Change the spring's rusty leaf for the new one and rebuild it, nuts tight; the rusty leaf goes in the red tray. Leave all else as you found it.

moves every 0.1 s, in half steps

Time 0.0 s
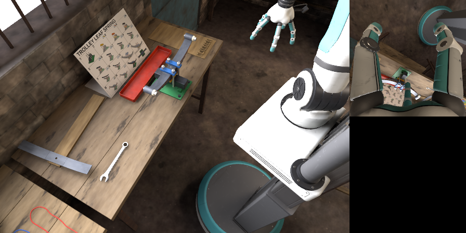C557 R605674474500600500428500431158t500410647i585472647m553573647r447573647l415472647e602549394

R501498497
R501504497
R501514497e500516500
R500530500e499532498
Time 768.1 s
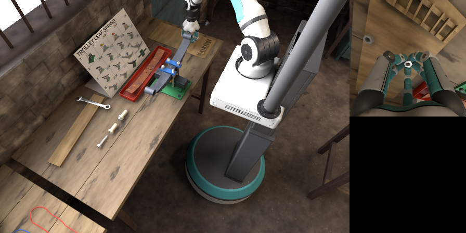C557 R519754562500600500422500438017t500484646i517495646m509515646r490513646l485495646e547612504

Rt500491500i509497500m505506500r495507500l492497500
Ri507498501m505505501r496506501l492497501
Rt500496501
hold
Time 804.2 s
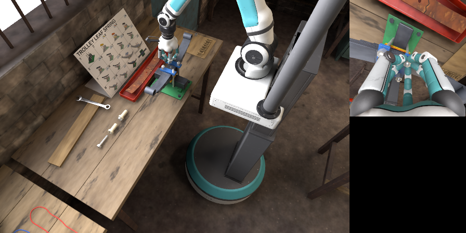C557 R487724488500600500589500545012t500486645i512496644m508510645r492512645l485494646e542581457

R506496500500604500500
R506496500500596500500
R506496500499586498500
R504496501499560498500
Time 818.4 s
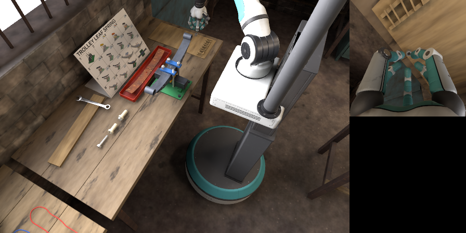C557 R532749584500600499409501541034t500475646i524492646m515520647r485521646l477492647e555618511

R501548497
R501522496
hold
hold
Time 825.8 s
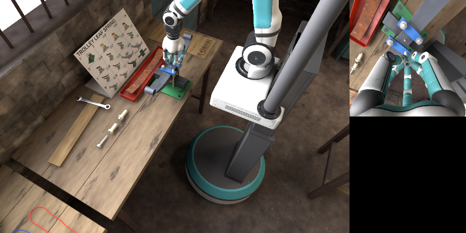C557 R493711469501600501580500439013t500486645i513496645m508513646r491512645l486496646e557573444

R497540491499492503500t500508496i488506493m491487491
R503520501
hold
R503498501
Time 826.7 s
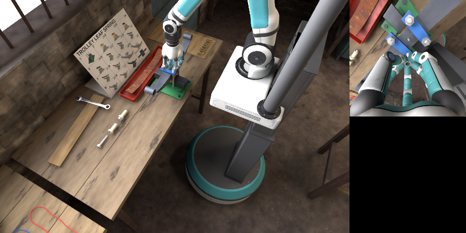C557 R493717467500600500582500442013t500486646i514495646m509512646r491512645l487496646e553574445

hold
hold
hold
R504502499
R504506499
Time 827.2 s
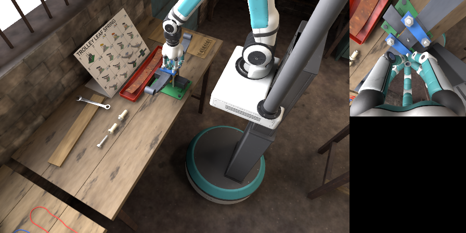C557 R493717468500600500582500442013t500486646i514495646m509512646r491512645l487496646e553574446

R504508501
R506508500
R504510501
R503510501i487507492m490487490r509491493l512504493
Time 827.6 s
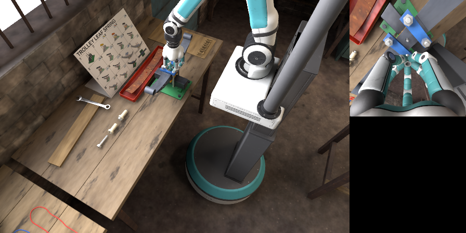C557 R493719468500600500582501442013t500486646i514495646m509512646r491512645l487496646e551575446

hold
hold
hold
R504504501
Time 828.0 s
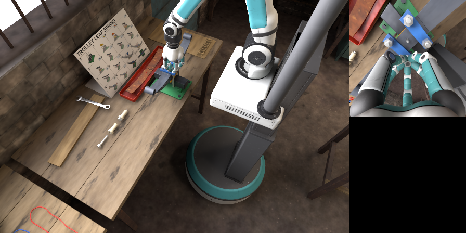C557 R493720468500600500582501442013t500486646i514496646m509512646r491512645l487496646e550575447

R504510501
R503514501
R503512501
R504506501
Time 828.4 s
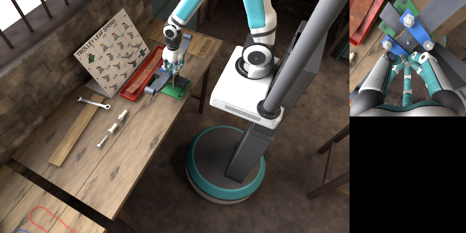C557 R493723468500600500582500442013t500486646i514496646m508512646r491512645l486496646e548576447

hold
R504502501
hold
R504502501499506498500
R504502501499544498500
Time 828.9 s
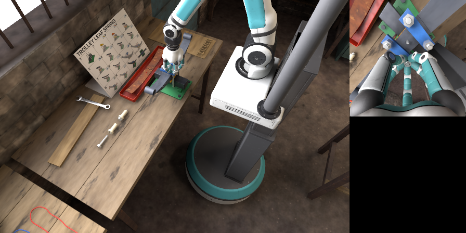C557 R493723468500600500581500441013t500486646i514496646m508512646r491512645l486496646e548576447

R504502501500584500500
R503502503500600500500
R503502503500604500500
R503502501500606500500
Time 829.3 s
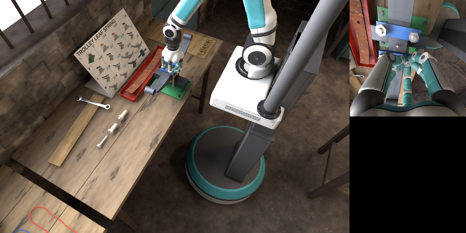C557 R493723468500600500524500403013t500486646i513496646m509513646r491512645l486496646e548576448

R503502501500606500500
R503502501500606500500
R503502501500606500500
R503502501500606500500
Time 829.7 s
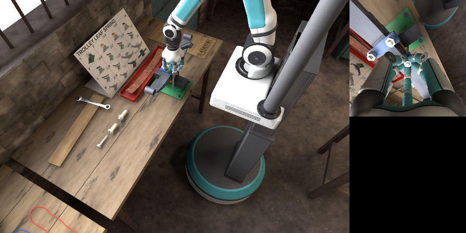C557 R493723468500600500447500415013t500486646i513496646m509513646r491512645l486496646e548576448

R503502503500606500500
R503502503501604502500
R503502501501604502500
R503502501500606500500
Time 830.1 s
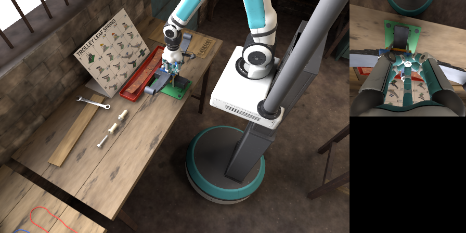C557 R493723468500600500403500478013t500486646i514496646m509513646r491512645l487496646e548576447

R503502503500606500500
R503502503500606500500
R503502503500606500500
R503502503500606500500
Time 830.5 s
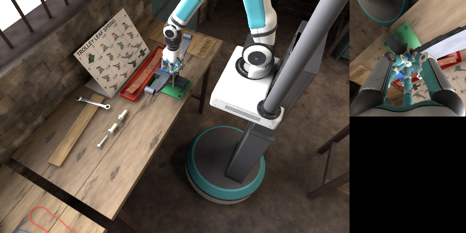C557 R493723468500600500416500554013t500486646i514496646m509513646r491512645l487496646e548576448

R503502503500606500500
R503502503500604500500
R503502503500604500500
R503502503500606500500
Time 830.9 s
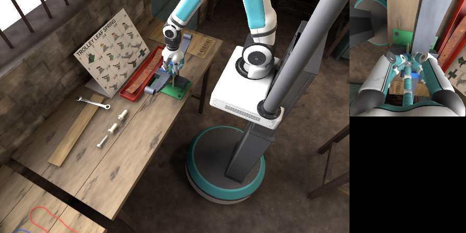C557 R493723467500600500480500598013t500486646i514496646m509512646r491512645l487496646e548576448

R503502503500606500500
R503502503500606500500
R505502502500606500500
R505502502500606500500
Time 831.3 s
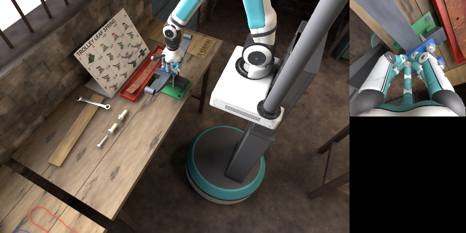C557 R493723468500600500556500583013t500486646i514496646m509512646r491512645l487496646e548577448

R505502502500604500500
R505502502500598500500
R505502502500590500500
R505502502500562500500
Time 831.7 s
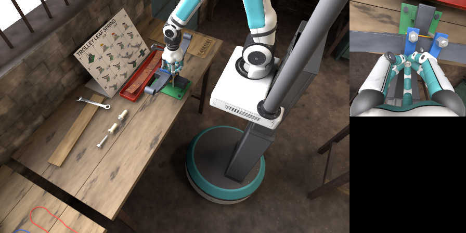C557 R493723468500600500597500524013t500486646i513496646m509512646r491512645l487496646e548577448

R505502502500528500500
hold
hold
R503498501
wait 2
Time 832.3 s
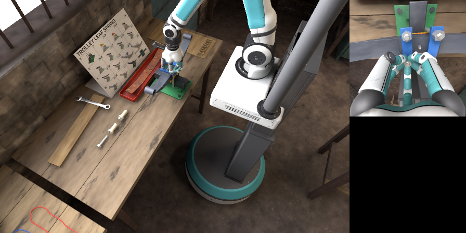C557 R493723468500600500599500512013t500486646i514496646m509512646r491512645l486496646e548577448

hold
hold
Rt501508495m490488491r510491493l512505493
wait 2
R504500501500498500500i488506493m491489493r509492494l511504494
R505502502t500503498i494503497m496495497r504496497l505502497
R505502502500496500500t500499500i500499500m500499500r500501500l499500500
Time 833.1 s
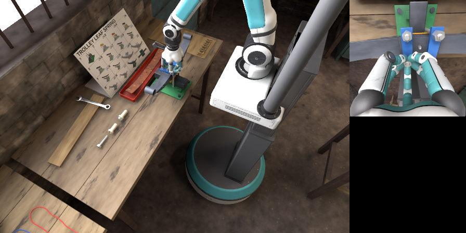C557 R493723468500600500599500513014t500486645i514496646m509513646r490512646l486496646e548576448

Ri501500500m500501500
R504502501500498500500i501500500m501501500r500501500
R504502501500490500500t500499500i501500500r500501500l500500499
R503500501500454500500t500498500i502500500m501502500r499502500l498500500
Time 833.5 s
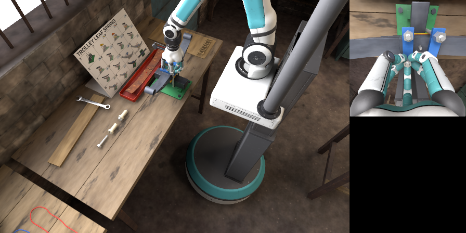C557 R493723468500600500598500522018t500484646i515495646m509514646r490514646l484495646e547577448

R503500501500416500500t500494500i506499500m503504500r497505500l494498500
R503498501500400500500t500494500i506498500r497505500l493498500
R503498501500398500500m503503500
R503498501500396500500t500498501r499502501l497499501
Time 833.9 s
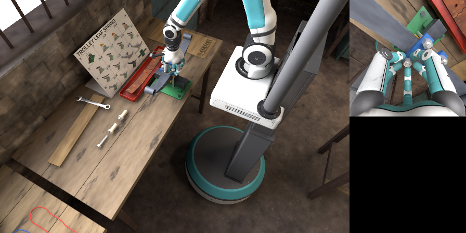C557 R493723468500600500556500583028t500478646i521493646m512518646r487518646l478493646e547577448

R503498501498396501500
R503498501498396501500
R503498501500398500500l501500500
R503498501500398500500
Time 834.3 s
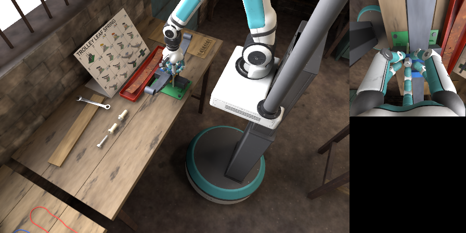C557 R493723468500600500481500598029t500477647i521493646m513518646r487519647l478493647e547577448

R503498501500396500500
R503500501500396500500
R503500501500396500500
R503498501498396501500
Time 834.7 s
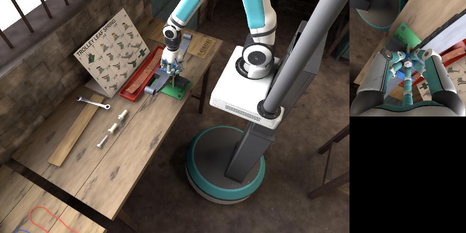C557 R493723468500600500416500555029t500477647i521493646m513518646r487519647l478493647e547577448

R503498501498398501500
R503498501500398500500
R503498501500396500500
R502498499500396500500
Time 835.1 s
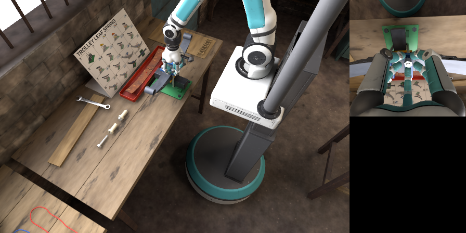C557 R493723468500600500402500480029t500477647i521493646m513518646r487519647l478493647e547577448

R503498501501396502500
R504500501501396502500
R504500501500398500500
R503498501500398500500
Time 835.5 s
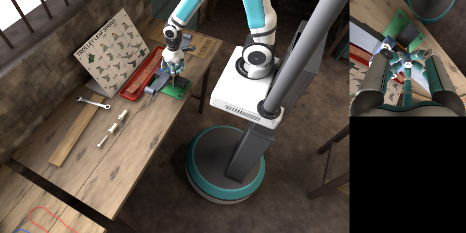C557 R493723468500600500446500416029t500477647i521493646m513518646r487519647l478493647e547577448

R503498501500396500500
R503498501500396500500
R502498499500398500500
R503498501500398500500
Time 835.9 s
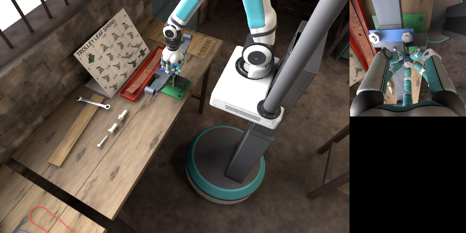C557 R493723468500600500521500402029t500477647i521493646m513518646r487519647l478493647e547577448

R503498501500406500500
R503498501500420500500
R503500501500448500500
hold
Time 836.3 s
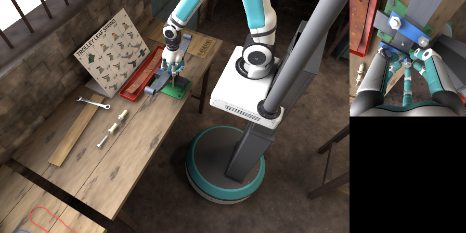C557 R493723468501600500565500424029t500477647i521493646m513518646r487519647l478493647e547577448

hold
Rt500502500r501499500l501501500
R504498501501502502500t500505500i496501500m498497500r503496500l504502500
R504498501501504502500t500505500l505502500
R502498499500504500500t500506500i496502500m498497500r503495500l505502500
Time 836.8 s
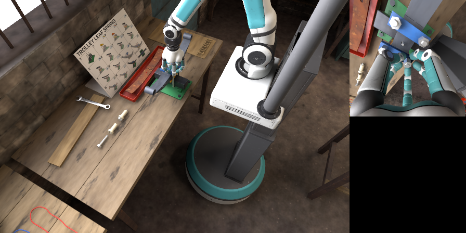C557 R493723468500600500564500423023t500481647i519493646m512517646r488516647l481494647e547577448

Ri496502500m498496500r503495500l505502500
R503498501498504501500i496502500m498496500l504501500
Rt500502499i498500499m499499499r502498498l503501498
R504498501500510500500t500505497i495501497m497496497r504494496l507502496
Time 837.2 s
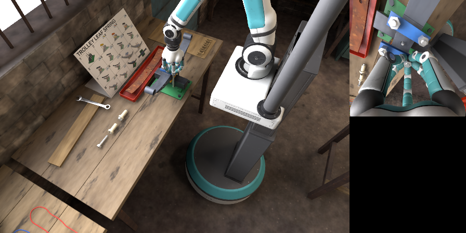C557 R493723468500600500562500422017t500485647i515495646m510513647r490514648l485495647e547577448

R503498501500546500500t500507496i493502495m496495495r506492494l508502494
R503498501500584500500i493503496m495494496r506492494l509502495
R504498501500600500500t500507496i493503496m495494496r506491494l509502495
R504498501500602500500t500508496i491504495m494492495r507490494l510503495
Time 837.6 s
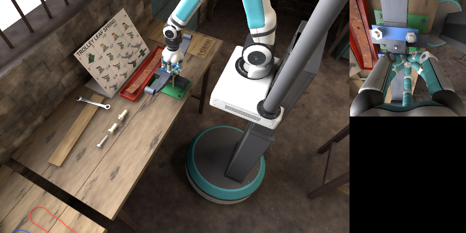C557 R493724468500600500514500401014t500486646i514495645m510513645r491512646l486496645e547577448

R504496501500602500500t500509495i490504494m493491494r508489493l511503494
R503496501500604500500i489504493r508489492l512503493
R503498501500604500500t500509495m492491494
R503496501500602500500
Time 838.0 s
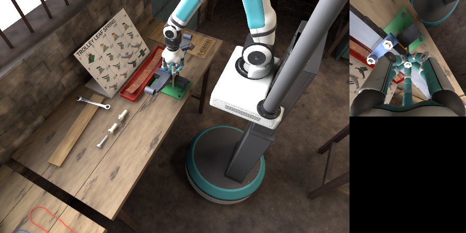C557 R493724468500600500440500420014t500486646i514495645m510512645r491512646l487496645e547577448

R503496501500602500500i490505494
R503496501500604500500
R503496501500604500500
R503496503500604500500
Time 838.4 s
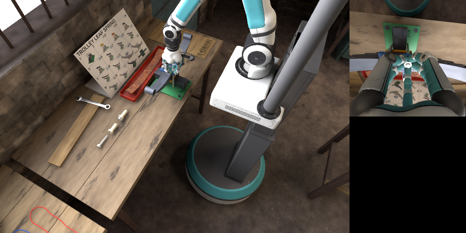C557 R493724468500600500401500486014t500486646i514495645m510512645r491512646l487496645e547577448

R503496503500602500500
R503496501501602502500
R503496503501604502500
R503496503500604500500
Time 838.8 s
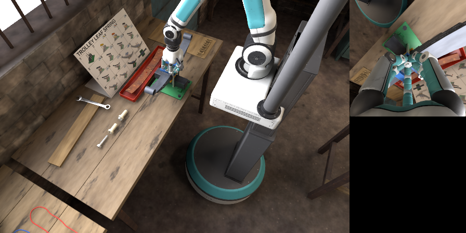C557 R493724468500600500420500560014t500486646i514495645m510512645r492512646l487496645e547577448

R503496503500604500500
R503496503500602500500
R503496503500602500500i489506493l510503494
R503496503500604500500
